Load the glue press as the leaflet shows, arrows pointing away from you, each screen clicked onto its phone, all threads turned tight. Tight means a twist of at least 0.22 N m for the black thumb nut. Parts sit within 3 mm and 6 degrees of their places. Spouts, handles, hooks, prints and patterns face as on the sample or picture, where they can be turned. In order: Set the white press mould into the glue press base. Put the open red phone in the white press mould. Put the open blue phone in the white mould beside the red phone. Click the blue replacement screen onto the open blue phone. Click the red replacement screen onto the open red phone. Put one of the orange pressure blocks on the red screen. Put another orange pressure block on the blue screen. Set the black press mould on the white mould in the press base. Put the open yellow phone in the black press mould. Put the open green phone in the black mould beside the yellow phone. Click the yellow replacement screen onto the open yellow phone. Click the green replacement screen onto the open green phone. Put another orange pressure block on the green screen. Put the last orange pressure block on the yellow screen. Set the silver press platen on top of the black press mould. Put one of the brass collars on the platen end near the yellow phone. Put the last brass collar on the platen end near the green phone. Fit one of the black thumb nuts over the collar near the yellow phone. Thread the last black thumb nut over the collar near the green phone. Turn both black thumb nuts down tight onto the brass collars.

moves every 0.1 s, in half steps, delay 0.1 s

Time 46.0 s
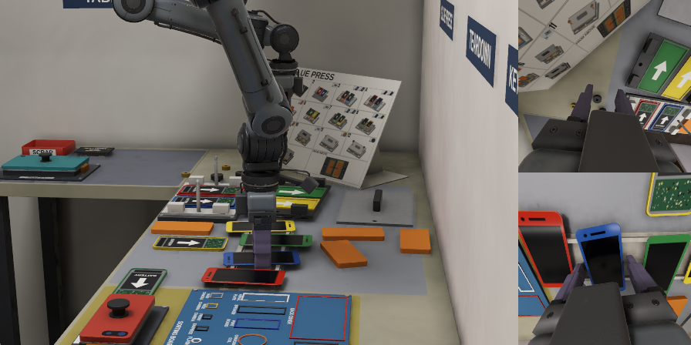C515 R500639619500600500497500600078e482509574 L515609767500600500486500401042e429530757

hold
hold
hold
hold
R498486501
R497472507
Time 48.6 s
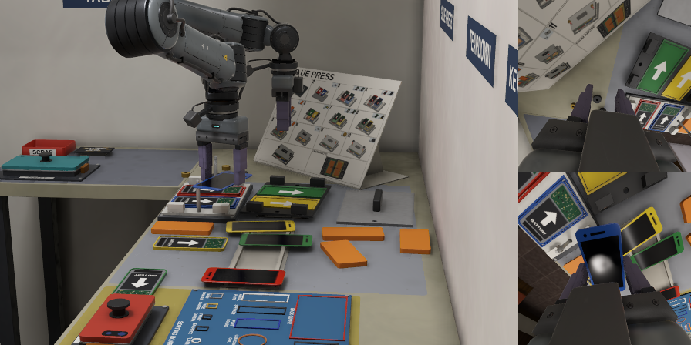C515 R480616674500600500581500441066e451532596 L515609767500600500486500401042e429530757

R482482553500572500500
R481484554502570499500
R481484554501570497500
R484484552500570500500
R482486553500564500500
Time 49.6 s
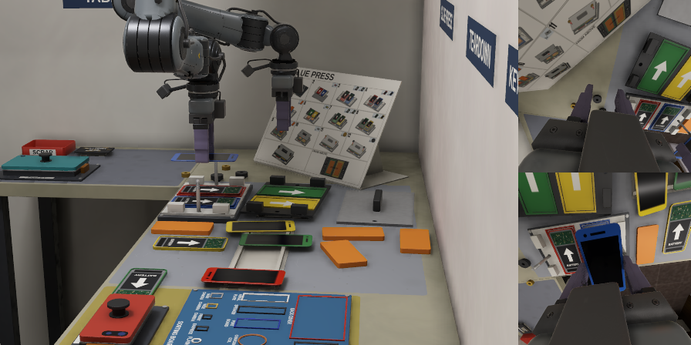C515 R470614702500600499488499401066e457541615 L515609767500600500486500401042e429530757

R494554513
R496558505
R499558503e498506518
R500554500e501504516
R502540499e501502512
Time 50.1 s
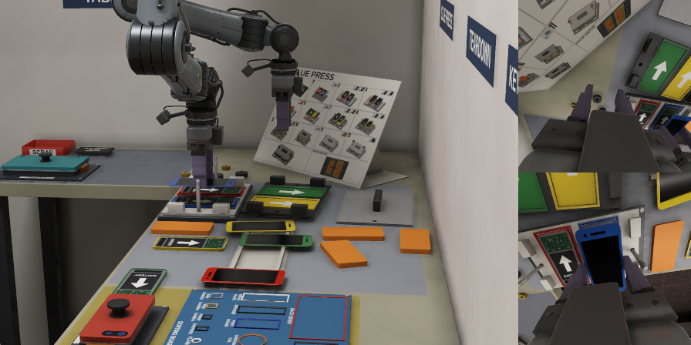C515 R470630704501600500487500401066e457543620 L516609767500600500486500401042e429530757

R500526500e498502508
Re499502506
R500502500
hold
hold
R500508500
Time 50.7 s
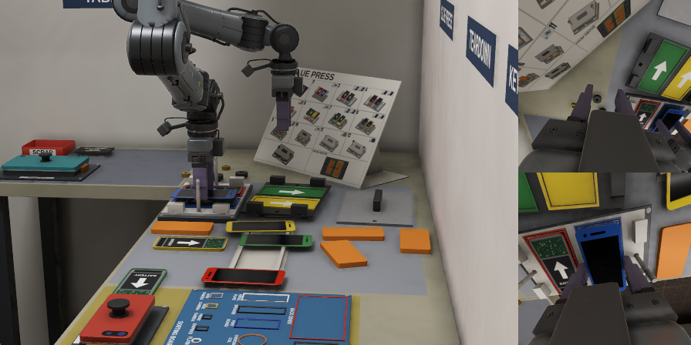C515 R470633704501600500487500401066e456543621 L515609767500600500486500401042e429530757

R500514500
R498514501499500503500
R498512501498500501510
R500508500500500500508
hold
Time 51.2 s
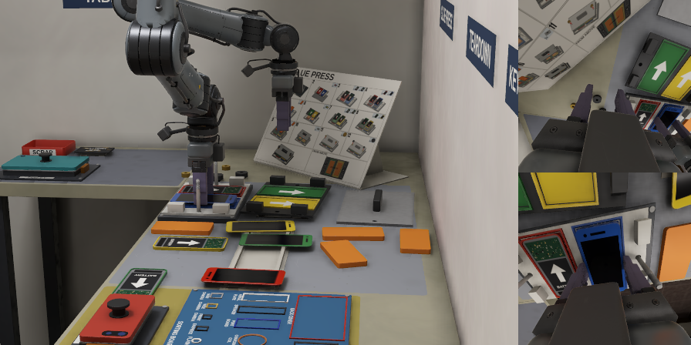C515 R470636704500600500487500401066e456543623 L516609767500600500486500401042e429530757

hold
hold
hold
hold
hold
R500492500
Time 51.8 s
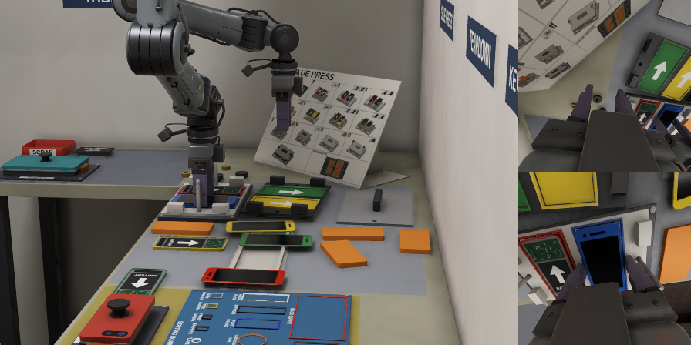C515 R469636704500600500487500401074e456543623 L515609767500600500486500401042e429530757

R500488500500500500470
R500492500
hold
hold
hold
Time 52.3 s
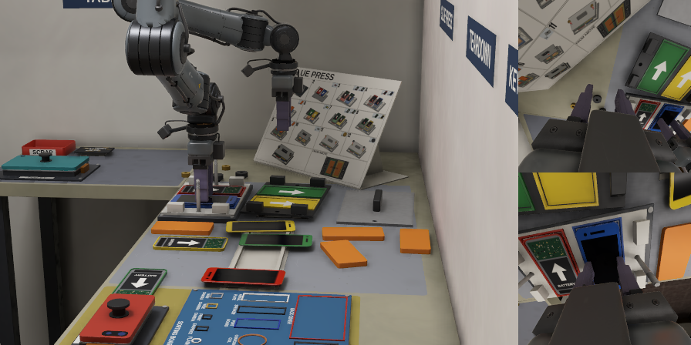C515 R469634704500600500487500401044e456543622 L515609767500600500486500401042e429530757

R500506500
R500512500
R498514501
R498516501
R500522500
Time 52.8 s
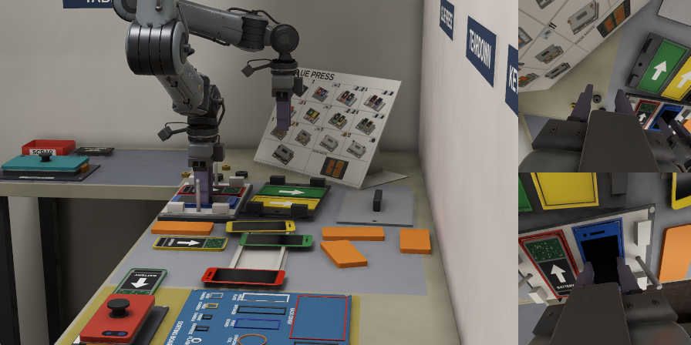C515 R469636704500600500487500401044e456543623 L516609766500600500486500401042e429530757

R500526500
R500528500
hold
hold
R500512500
R500492500
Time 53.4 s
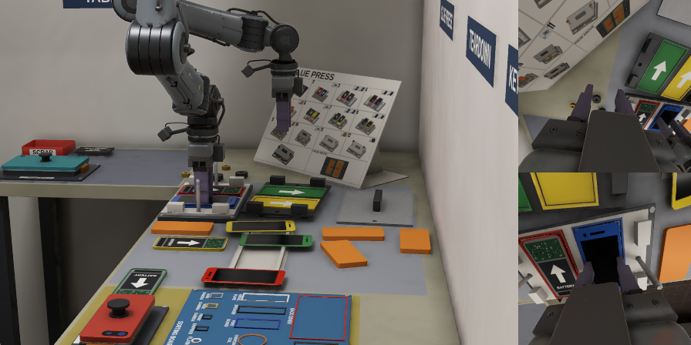C515 R469636704500600500487500401044e456543623 L516609767500600500486500401042e429530757

R500454500
R499414498
R501400490
R505406475 L500500500
R513446441
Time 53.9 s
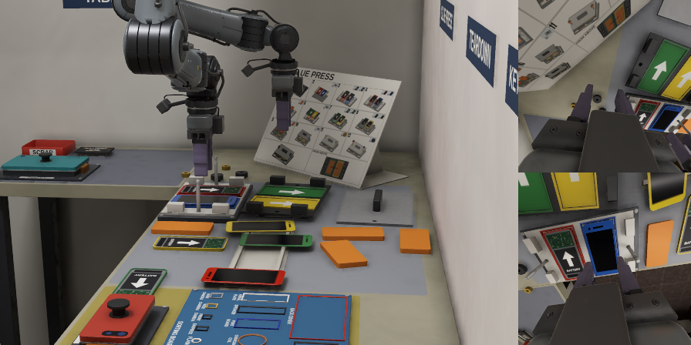C515 R470615702500600500487500401044e456541614 L515609767500600500486500401042e429530757

R520488407
R520510393
R523514394500500500533e449456431
R524514395e447456442
R524514392e441456455
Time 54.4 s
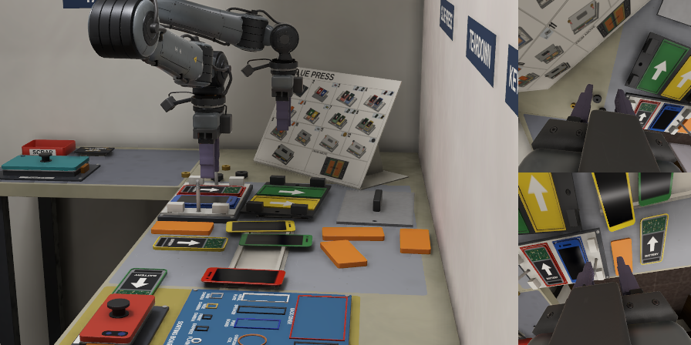C515 R476616674500600500487500401044e443530596 L516609767500600500486500401042e429530757

R521516395500502500500
R524516395
R526516394
R526516391e491466465
R524514392499502498500
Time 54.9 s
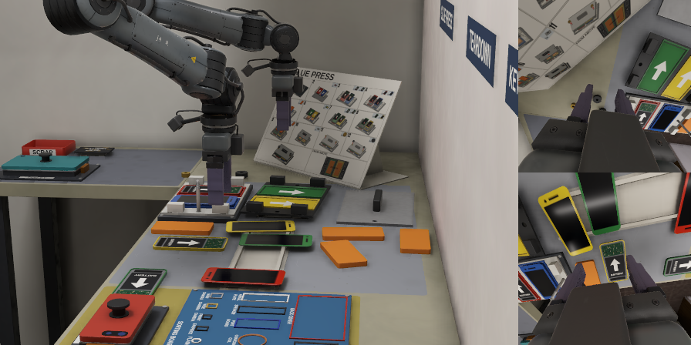C515 R482620645500600501486501401077e432519587 L515609767500600500486500401042e429530757

R526514394
R524516395
R524516395
R521518395
R522522396498502501500
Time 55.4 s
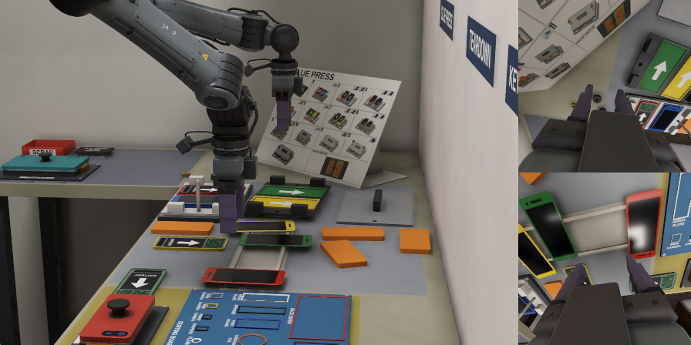C515 R488624615500600500485500401077e435511577 L516609767500600500486500401042e429530757

R522528406
R518534423500500500500
R508534451
R504528481
R501516497
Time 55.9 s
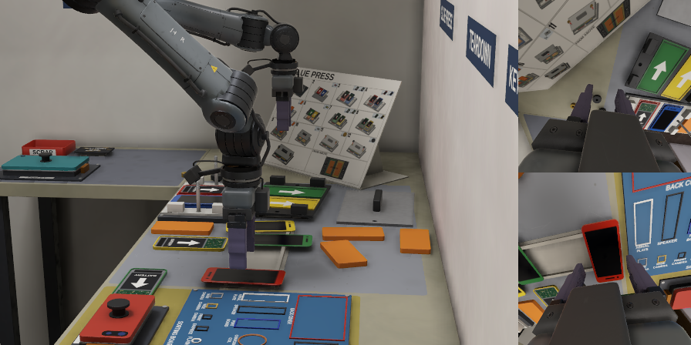C515 R492633597500600500485500401077e439511576 L516609767500600500486500401042e429530757

hold
hold
hold
R502514499
R503526498
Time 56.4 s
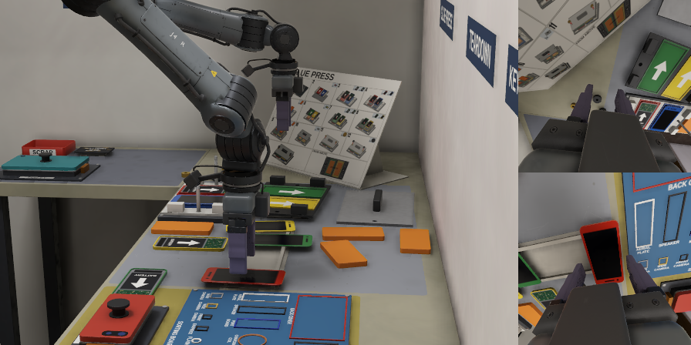C515 R492635597500600500485500401077e439513577 L515609767500600500486500401042e429530757

R503526498
R502522499
R500514500
hold
hold
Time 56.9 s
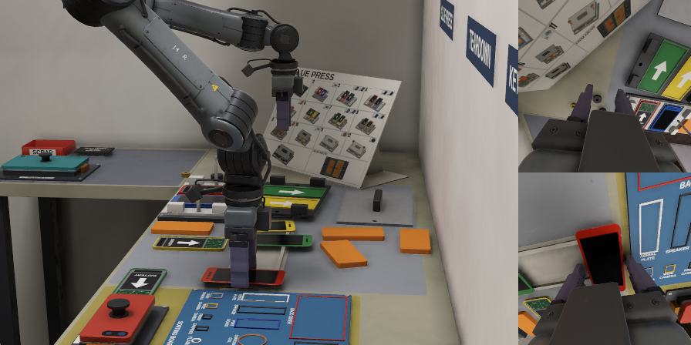C515 R492639597500600500485500401077e440516579 L515609767500600500486500401042e429530757

R500500500500500500479
hold
hold
hold
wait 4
R498484501
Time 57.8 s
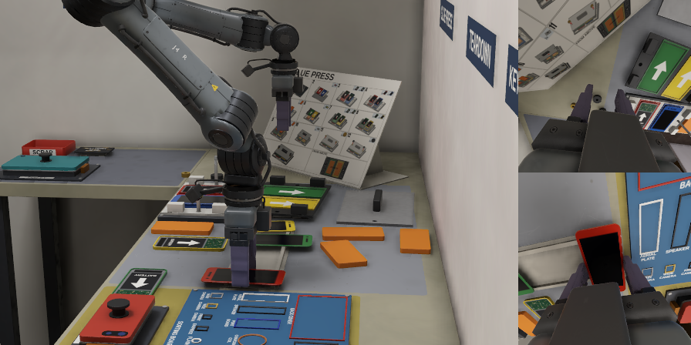C515 R492639597500600500485500401066e440516579 L516609767500600500486500401042e429530757

R498466504
R496450519500498500500
R493440543500492500500
R491446566500478500500
R488460580500464500500e504492492
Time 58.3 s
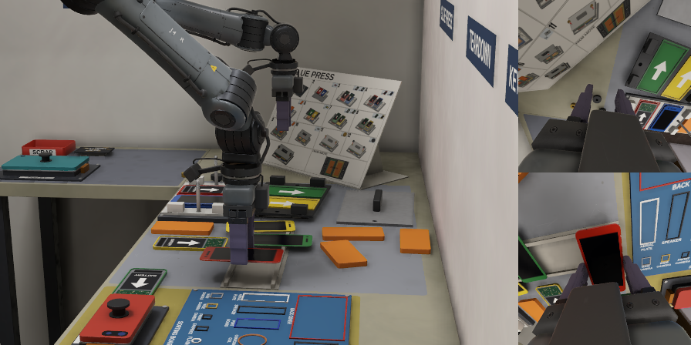C515 R491627604500600500490500401066e437510575 L516609767500600500486500401042e429530757

R486470587500450500500
R487476588500438500500
R485484589501428502500
R486488591501424502500
R486490591500424500500
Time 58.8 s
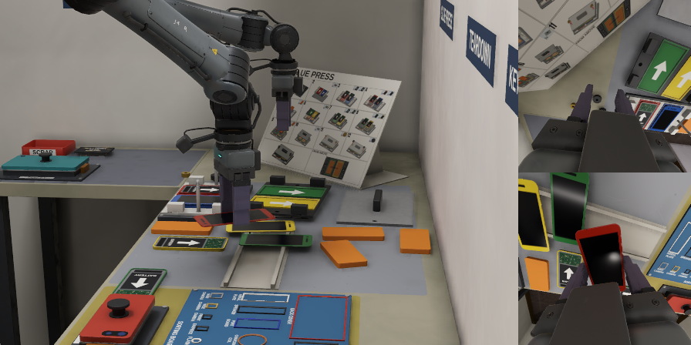C515 R487621628500600500545500411066e441514577 L516609767500600500486500401042e429530757

R486492591502424499500
R485494589502424499500
R486494591500424500500
R486494591500424500500
R486496591500424500500
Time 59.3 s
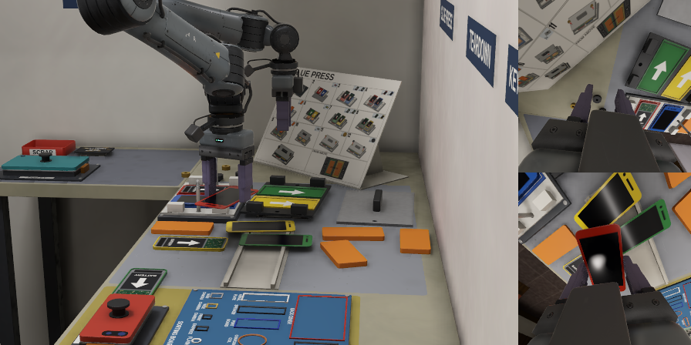C515 R483618656500600500596500471066e449524585 L516609767500600500486500401042e429530757

R485496589500424500500e553542547
R484494592501424502500e554544555
R486494591501424502500e548544564
R486496591500426500500e539542573
R484498592500426500500
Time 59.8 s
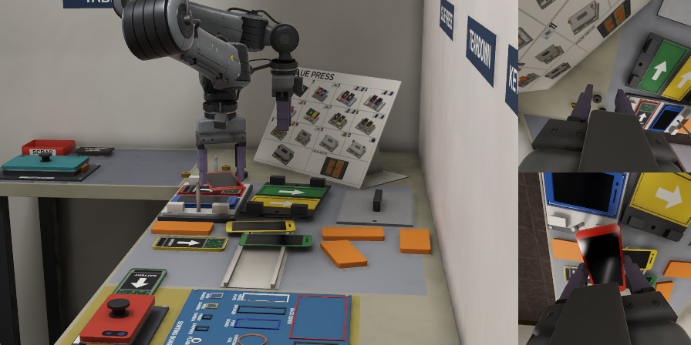C515 R479617681500600500590500543066e463535601 L516609767500600500486500401042e429530757

R484500592500424500500
R486502591500424500500
R485504589500426500500
R483508590501432502500
R485514589500440500500
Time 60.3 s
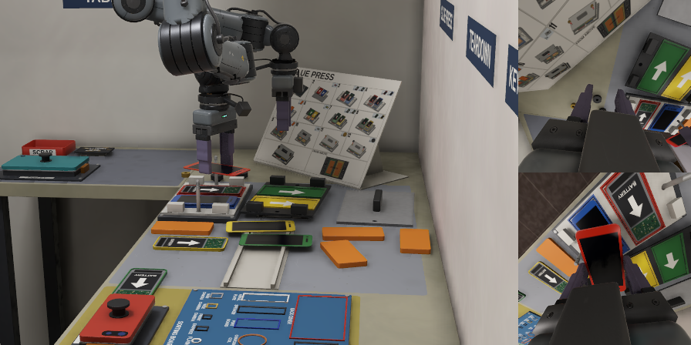C515 R476618704500600500545500589066e474543626 L515609767500600500486500401042e429530757

R486522587500454500500
R487532581500468500500
R489548563501482502500
R493556543
R497544521
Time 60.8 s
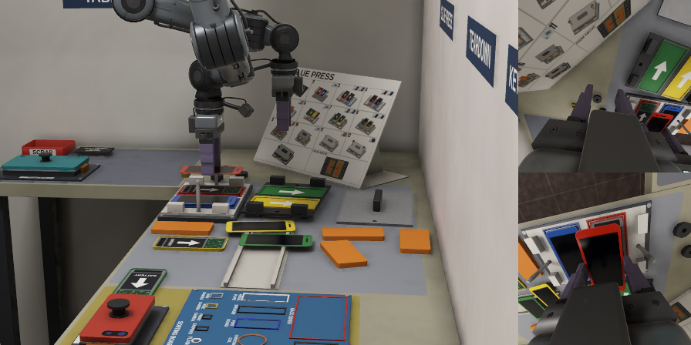C515 R472628725500600500513500599066e484541648 L516609767500600500486500401042e429530757

R500528507
hold
R499502498
R500500500
hold
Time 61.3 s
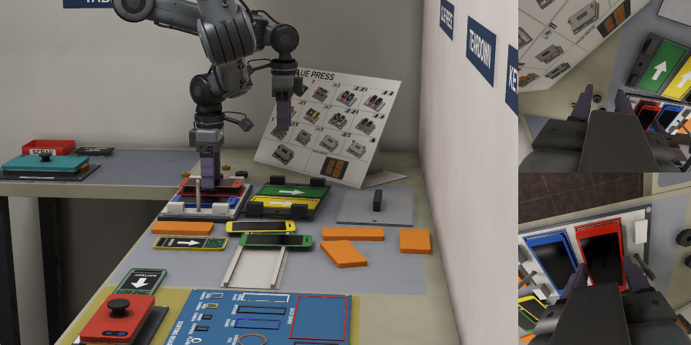C515 R472633727500600500514500599066e485541650 L515609767500600500486500401042e429530757

R500500500
R500506500
R500514500499498498500
R500514500
R500512500500500500510
R502508499500500500508
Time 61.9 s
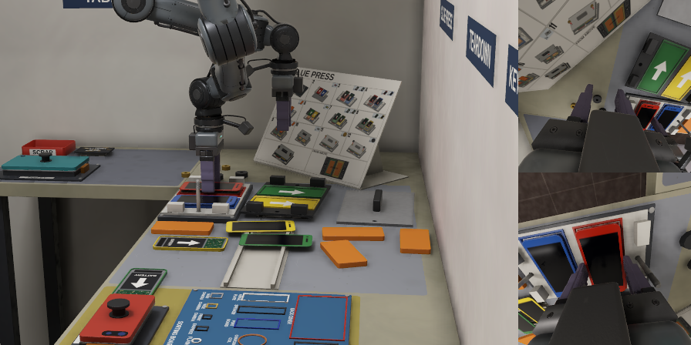C515 R472636727500600500513500599066e485541652 L516609767500600500486500401042e429530757

R502502499500500500500
hold
hold
hold
R500494500
R500488500500500500470
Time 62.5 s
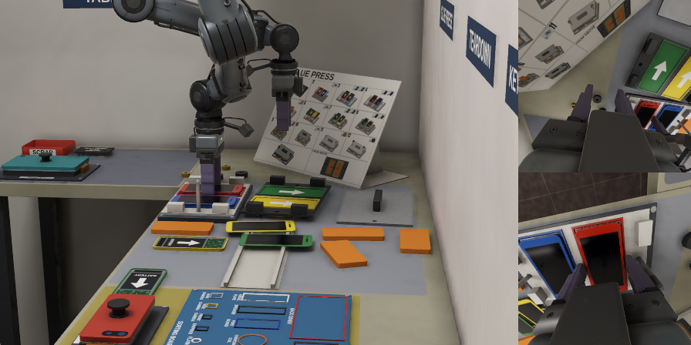C515 R472636727500600500513500599074e485541652 L516609767500600500486500401042e429530757

R500490500
hold
hold
R500502500
R500506500
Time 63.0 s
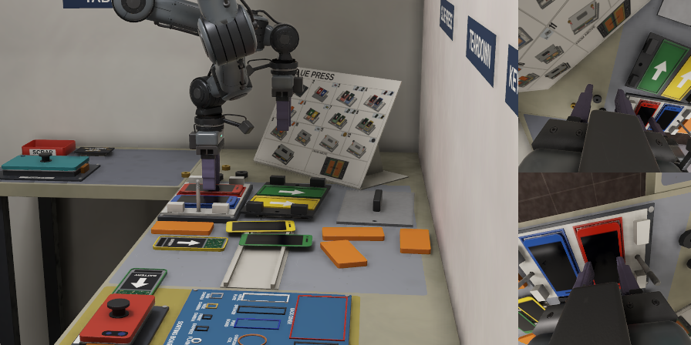C515 R472635727500600500513500599044e485541651 L516609767500600500486500401042e429530757

R500510500
R500514500
R500518500
R502522499
R501526497
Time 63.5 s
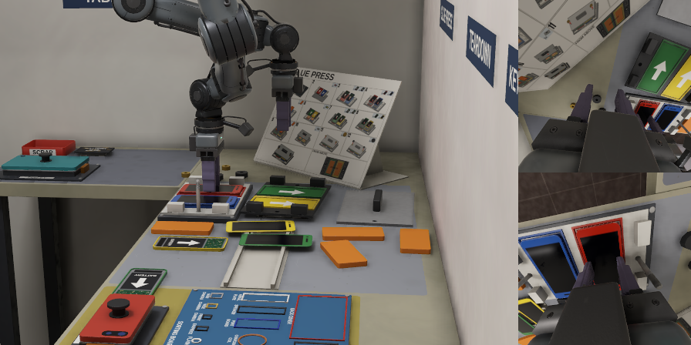C515 R472636727500600500513500599044e485540652 L516609766500600500486500401042e429530757

R501528497
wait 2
R501514497
R499496496
R495464482
R491434465
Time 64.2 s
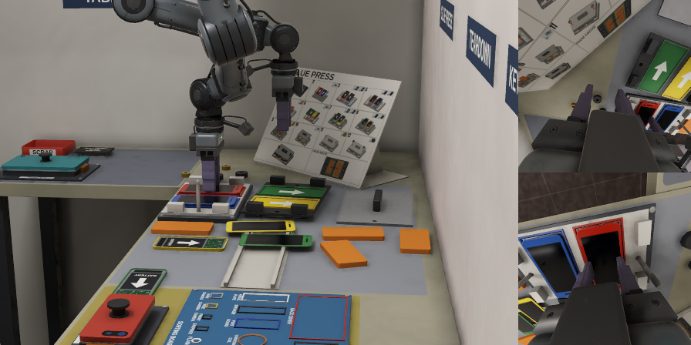C515 R472632726500600500513500599044e485541649 L516609767500600500486500401042e429530757

R490430442
R485440423500500500522
R482452408
R479462403
R480470401
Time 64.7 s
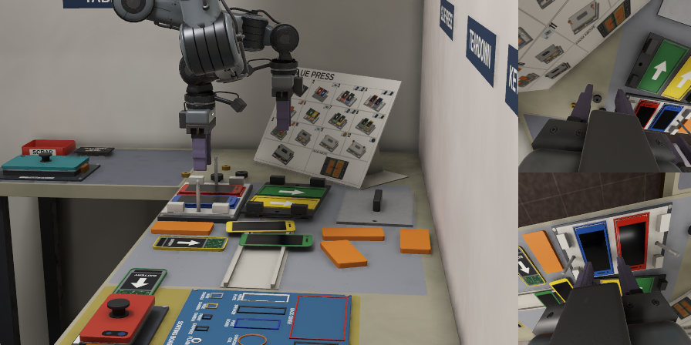C515 R467617705500600500513500599047e476542625 L515609767500600500486500401042e429530757

R481476400
R480488398
R480504401
R481532410e577446435
R483558425e575454465
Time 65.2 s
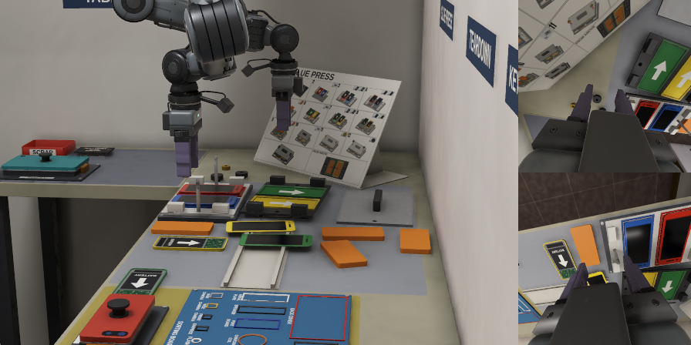C515 R462617678500600500513500599066e487531601 L516609767500600500486500401042e429530757

R489572447
R496574472
R498556489
R498534497
R500516500
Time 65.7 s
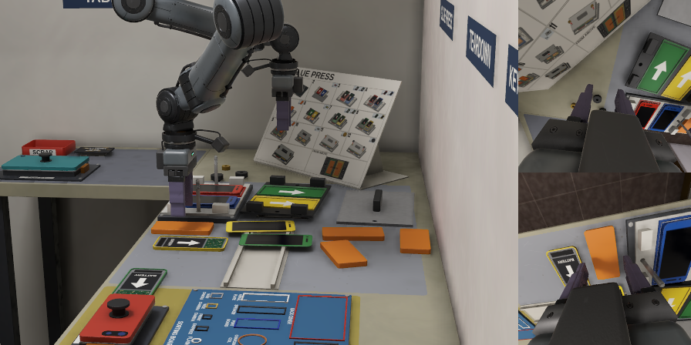C515 R460633670500600500513500599066e495529604 L515609767500600500486500401042e429530757

hold
hold
hold
R500508500
R500516500
R501526502e488508508
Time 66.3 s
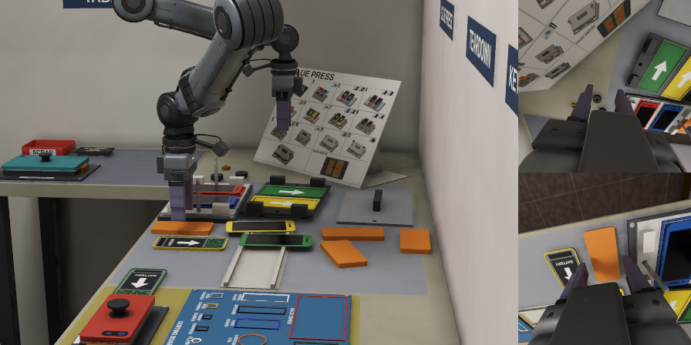C515 R460635670500600500513500599066e495529605 L516609767500600500486500401042e429530757

R501534502e479512504
R500530500e483510504
R500518500
hold
R500502500
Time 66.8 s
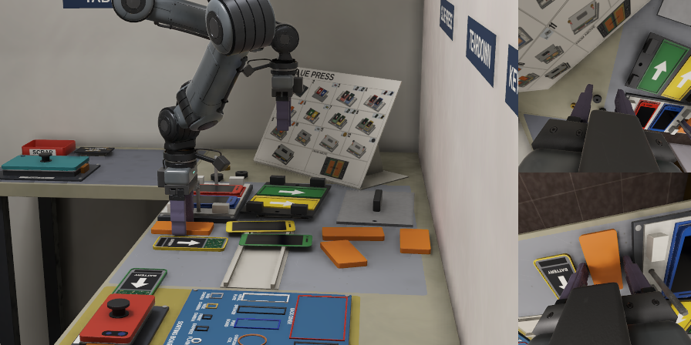C515 R460641670500600500513500599066e492532606 L516609767500600500486500401042e429530757

R499500498500500500479
hold
hold
hold
hold
hold
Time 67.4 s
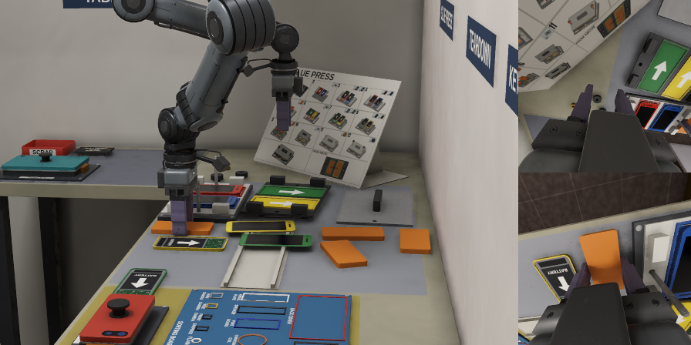C515 R460641670500600500513500599056e492531606 L516609767500600500486500401042e429530757

hold
hold
R500488500
R500474500
R500464500
R501460502
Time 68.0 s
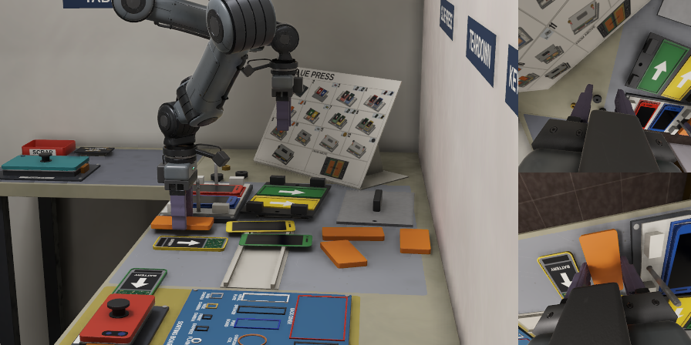C515 R460636670500600500513500599056e492530604 L516609767500600500486500401042e429530757

R502458503
R501458504
R500458507
R502460511500502500500
R503462515500510500500
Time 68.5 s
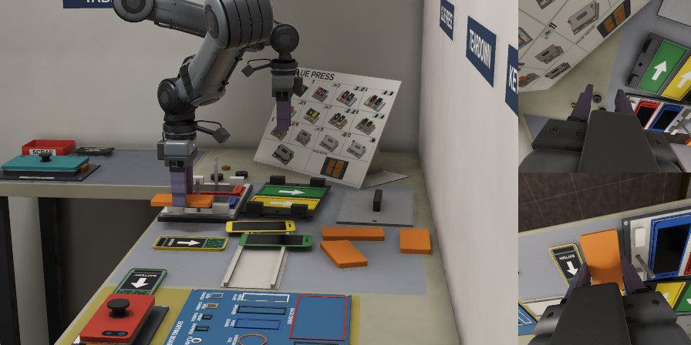C515 R461625672500600500513500599056e490528599 L516609767500600500486500401042e429530757

R502462518500520500500
R503464522500534500500
R503468527500546500500
R507474532500558500500
R507478536500568500500
